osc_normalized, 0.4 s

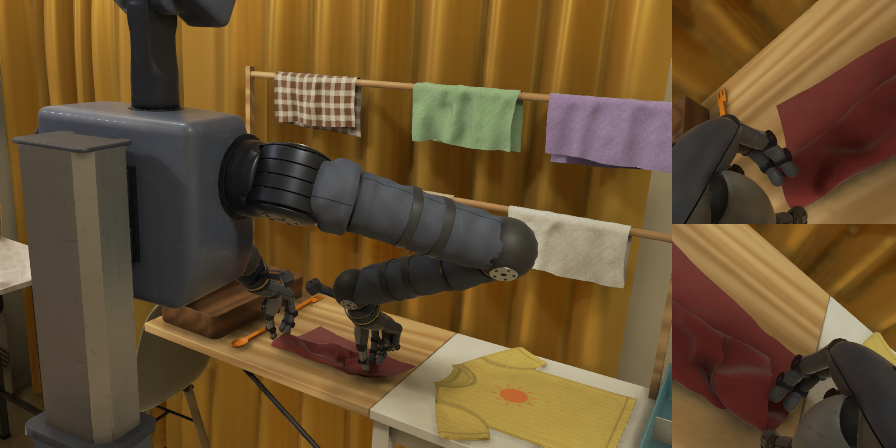R 395 -226 46, 1 0 -100, 99 -12 1, 24, tips 15 27 124, 24 66 125, 7 66 125, -10 41 66, -21 39 60. L 421 8 46, 1 0 -100, -99 11 -1, 25, tips 15 -27 124, 24 -67 125, 7 -67 125, -10 -41 66, -22 -39 60. Base. Camera -715 -689 680, 86 43 -28, 46 -89 4

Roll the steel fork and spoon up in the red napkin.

[0.014, 0.046, -0.127, 0.005, -0.020, 0.001, 0.71, -0.002, 0.027, -0.006, -0.004, -0.017, 0.003, 0.000, -0.022, -0.003, 0.001, -0.001, 0.007, -0.004, 0.004, 0.001, 0.017, 0.001, -0.122, -0.009, -0.014, 0.000, 0.67, -0.003, -0.020, -0.003, 0.004, 0.017, -0.007, 0.000, 0.021, -0.007, 0.000, 0.000, -0.007, -0.001, 0.001, -0.004, 0.000, 0.000, 0.000]
